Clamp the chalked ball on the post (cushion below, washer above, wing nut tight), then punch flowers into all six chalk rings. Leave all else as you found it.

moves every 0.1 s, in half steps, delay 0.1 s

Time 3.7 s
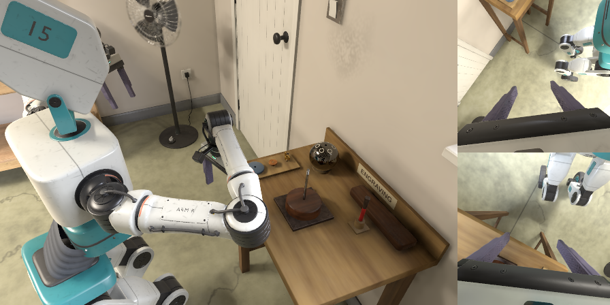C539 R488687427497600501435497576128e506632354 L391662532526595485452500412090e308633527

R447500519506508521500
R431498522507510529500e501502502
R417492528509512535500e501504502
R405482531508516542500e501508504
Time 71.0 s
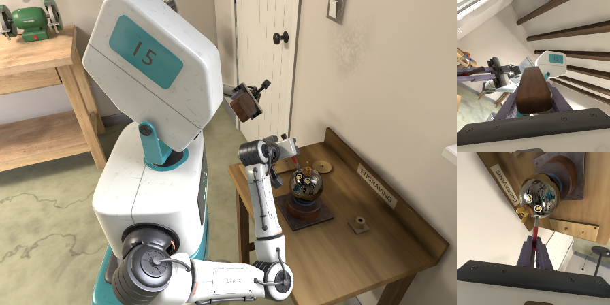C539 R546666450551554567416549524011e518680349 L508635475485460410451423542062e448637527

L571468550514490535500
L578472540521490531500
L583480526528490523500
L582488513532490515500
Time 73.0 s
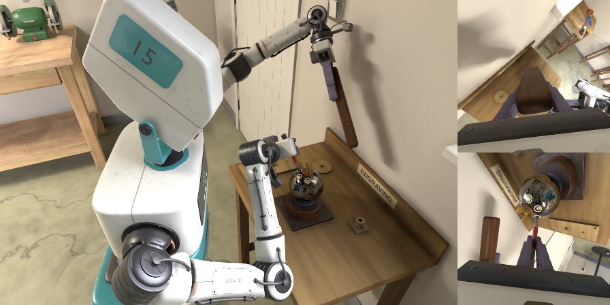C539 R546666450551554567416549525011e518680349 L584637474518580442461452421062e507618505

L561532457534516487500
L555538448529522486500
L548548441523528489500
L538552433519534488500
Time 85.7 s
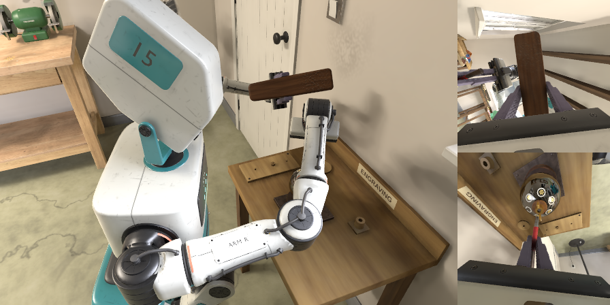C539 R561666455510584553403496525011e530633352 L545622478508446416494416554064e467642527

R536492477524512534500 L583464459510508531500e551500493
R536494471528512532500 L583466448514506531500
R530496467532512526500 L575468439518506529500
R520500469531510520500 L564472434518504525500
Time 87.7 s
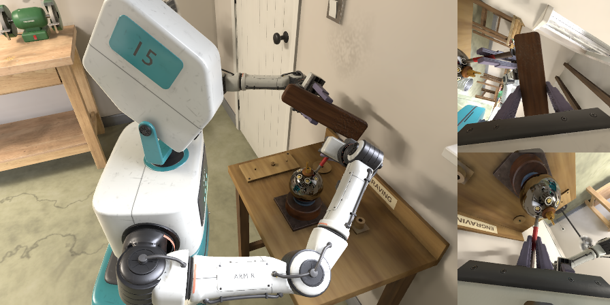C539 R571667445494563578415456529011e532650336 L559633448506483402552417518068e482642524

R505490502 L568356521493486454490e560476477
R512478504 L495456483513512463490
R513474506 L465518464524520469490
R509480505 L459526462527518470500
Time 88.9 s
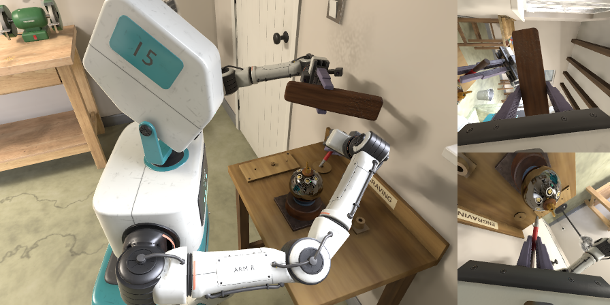C539 R575663445496562578413458528011e532648338 L562618444494494400511401505064e493637519

R551538444512496470500e497544437 L462490457524518469500
R561544435514496464500e491552433 L460496453532524460500
R564548432515496462500e483558436 L477510457536526456500
R564550432515496462500 L500524466536526456500
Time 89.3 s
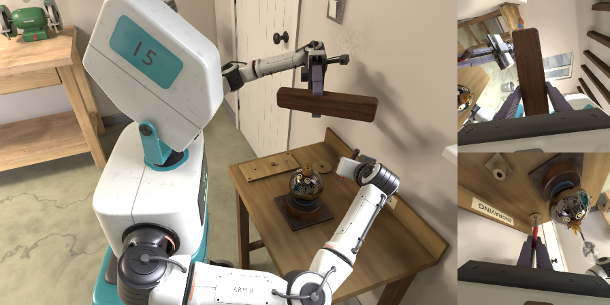C539 R587672431508553584405480522011e530659324 L555618435479521405481403482064e501631514

R557558437512498465500 L528544478535524458500
R548566447510498470500 L554562490537524458500
R529570469507498480500 L572572498537522458500
R511568489 L582576502535522458500
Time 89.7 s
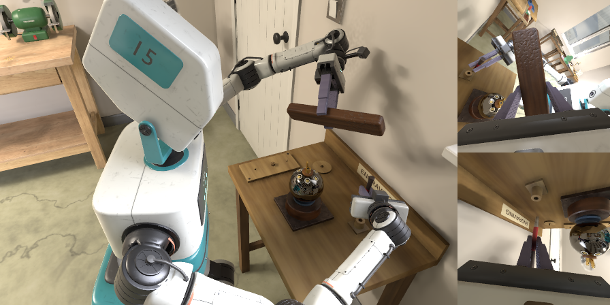C539 R598687420517543588402499519011e525671318 L565630432475555420447423464064e515623499

R500548500 L586580507535522458500
R498532501 L588578506535520458500
R500526500 L590578506535520458500
R500528500 L593578507535520458500
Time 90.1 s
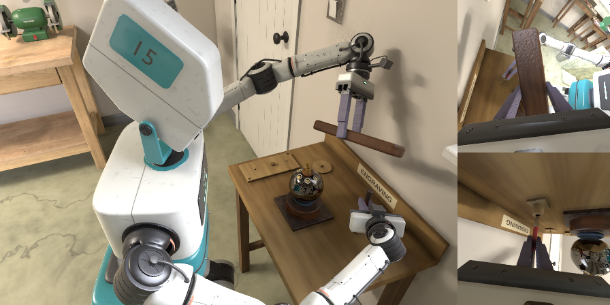C539 R598696420517543589402500519011e523675320 L585648433484580442421455459064e525619481

R500530500 L592576509536520460500
R498530501 L589576508534520461500
R498518501 L580584507530518462500
L568594508524514469500
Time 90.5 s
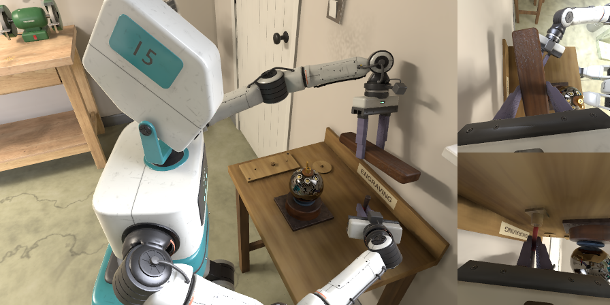C539 R598702420517543589402500520011e522678321 L603666434502594467407490465064e530620469

L547600510515510479500
L526606507509506486500e502540527
L509608507
L500604506501500497500
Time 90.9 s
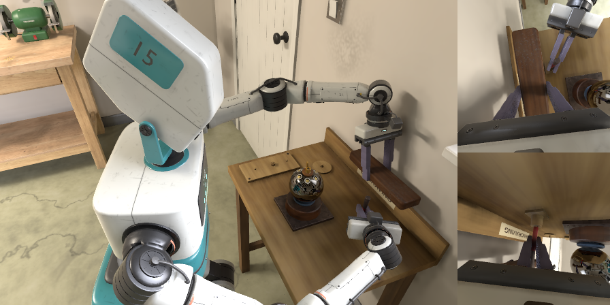C539 R598702420517543588402500519011e522678321 L610689436511596475405503470064e530629473

L498584505
L497558503
L499526503
R500500500
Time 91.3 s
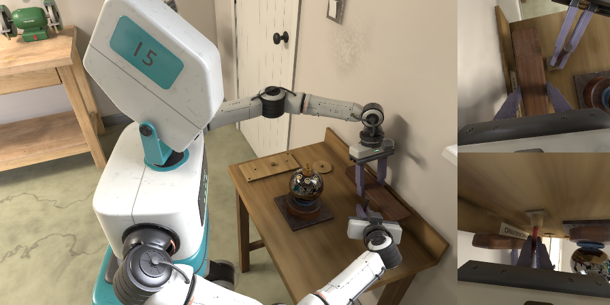C539 R598702420517543588402500519011e522678321 L610703436511596476405504470064e530636475

hold
hold
R500500500500500500529
hold
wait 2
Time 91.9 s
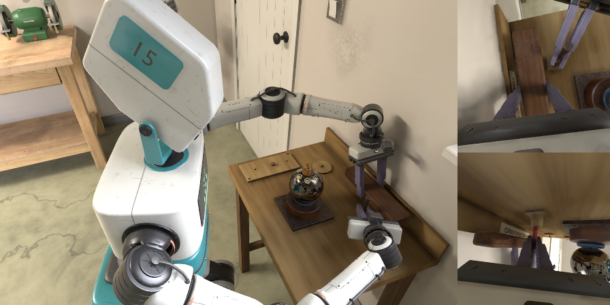C539 R598702420517543588402500519023e522678321 L610703436511596476405504470064e530636475

hold
hold
hold
hold
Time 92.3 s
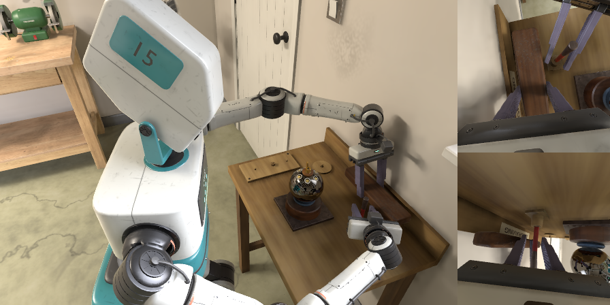C539 R598702420517543588402500519040e522678321 L610703436511596476405504470064e530636475

R499498496 L500500496
R495490481 L505510481
R491480461e494496457 L513524463
R490468442 L516538453
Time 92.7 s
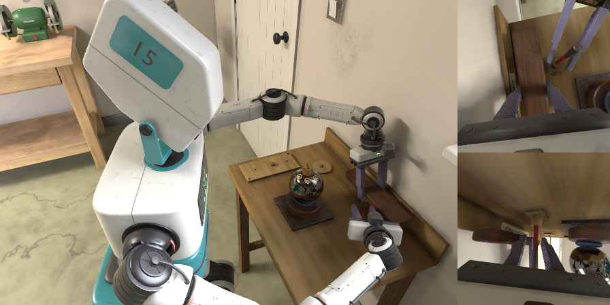C539 R597700416518543588402500520040e521678316 L611706432511596476405503470064e532637470

R488458430 L514546458
R485452429 L508544476
R485452435 L503532492499500498500
R489460449 L501518502
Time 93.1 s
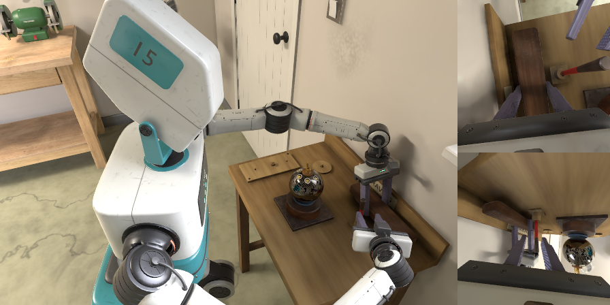C539 R594690400518543588402500520040e519676303 L613715426511596476405504470064e533643463

R492472464 L501510502500500500511
R496486484
R499496496
hold
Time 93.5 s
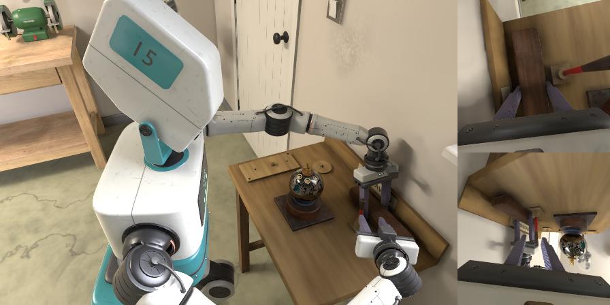C539 R593686396518543588402500520040e518675299 L613716426511596476405504470075e533643462

L498496501
L500474500
L498446505
L485424517
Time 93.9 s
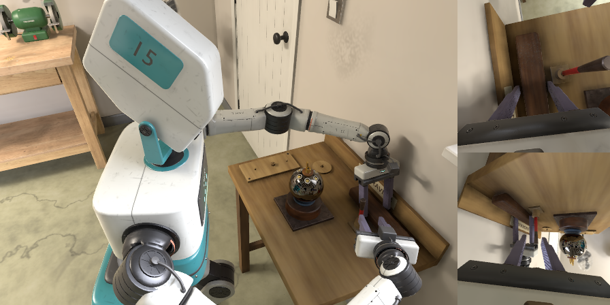C539 R593686396517543588402500519040e518675300 L613710426512596476405504470075e533640464

L473414530
L463416542
L459424548
L465440542
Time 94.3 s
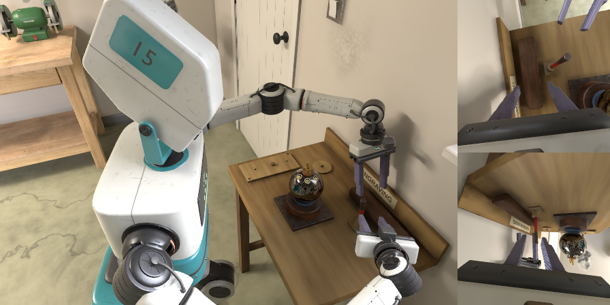C539 R593686396517543589402500519040e518675300 L606692435512596476405505470075e528630480

L473458530
L486480514
hold
hold
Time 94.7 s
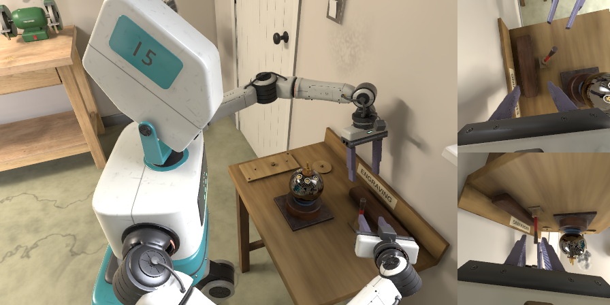C539 R593686396517543588402500519040e518675300 L602686439512596476405504470075e525628485

hold
hold
hold
hold
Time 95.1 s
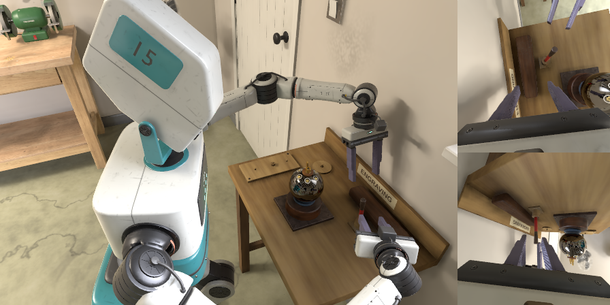C539 R593686396517543588402500519040e518675300 L602686439511596476405504470075e526628485

hold
hold
hold
hold
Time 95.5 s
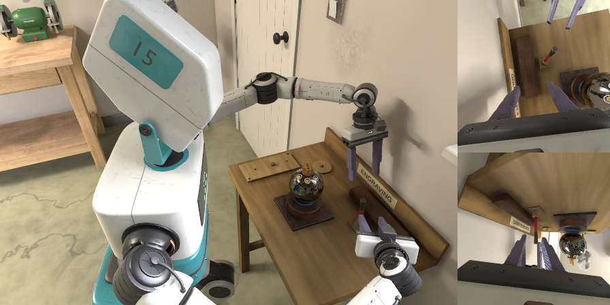C539 R593686396517543588402500519040e518675300 L602686439511596476405504470075e526628484

done
